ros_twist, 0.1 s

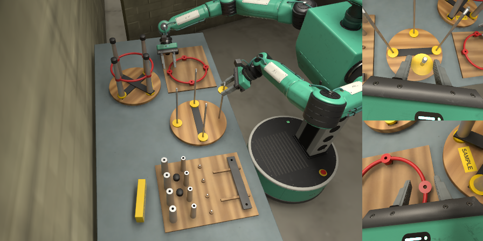R 698 -431 57, 8 70 -71, 99 -12 -1, 49. L 557 -38 222, 65 -25 -72, -37 -93 -1, 46. Base. Camera 1021 787 1172, -19 -59 -79, -95 30 0

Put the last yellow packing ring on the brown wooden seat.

right_twist: {linear: {x: 0.000, y: 0.000, z: 0.000}, angular: {x: 0.00, y: 0.00, z: 0.00}}
right_gripper: {position: 0.049}
left_twist: {linear: {x: -0.006, y: 0.003, z: -0.215}, angular: {x: 0.00, y: 0.00, z: 0.00}}
left_gripper: {position: 0.036}
cmd_vel: {linear: {x: 0.000, y: 0.000}, angular: {z: 0.00}}
